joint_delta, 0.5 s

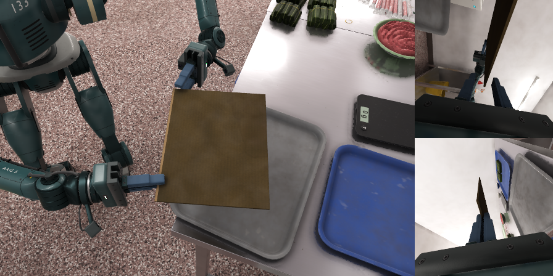R joints 63 -5 -54 54 -64 29 -158, 613 211 200, 31 95 0, 0 0 -100, 3. L joints 31 110 -66 117 -138 -50 127, 394 347 196, 68 -73 2, -2 0 100, 35. Torso joints 266. Camera 943 154 833, -51 25 -83, 42 91 2

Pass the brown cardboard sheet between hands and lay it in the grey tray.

R605517300549394338810497 L511619368580509393422500 T499
